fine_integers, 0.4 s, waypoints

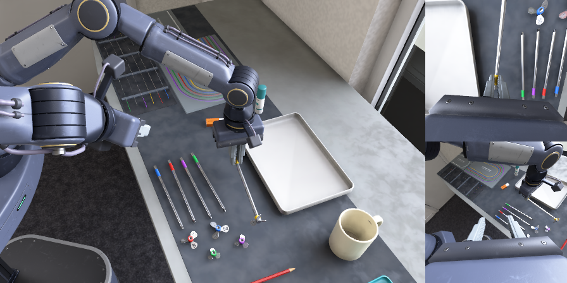R 452 138 287, 6 67 -74, 98 -19 -9, 50. L 641 282 59, 2 -6 -100, -90 -43 0, 7. Camera 690 -293 777, -12 65 -75, 98 20 1
45155,13777,28684,-19748,-15685,-6800,4975,64060,28242,5903,26223,-16638,787,666

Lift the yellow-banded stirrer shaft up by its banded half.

45256,15594,29128,-20264,-12501,-6483,4976,58673,32621,11827,23739,-18246,1998,0
